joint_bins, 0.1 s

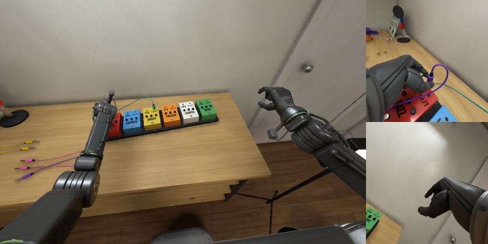R joints -24 62 17 133 -3 -27 66, 501 -332 324, 79 8 -61, 61 6 79, 15, tips 13 20 104, 13 59 105, 5 36 62, -8 34 55, -18 33 50. L joints 39 12 -12 61 -22 -55 107, 731 316 134, 70 -16 -69, -23 -97 -1, 3, tips 13 -28 104, 13 -50 105, 6 -38 53, -9 -36 47, -18 -35 43. Torso joints 791. Base. Head -6 49. Camera 131 -10 658, 65 -7 -76, -11 -99 0

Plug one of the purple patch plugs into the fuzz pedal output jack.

128 128 128 128 128 128 128 48 128 128 128 128 128 128 128 128 128 128 128 128 128 128 128 128 128 128 128 128 128 128 0 128 128 128 128 128 128 128 128 128 128 128 128 128 128 128 128 128 128 128 128 128
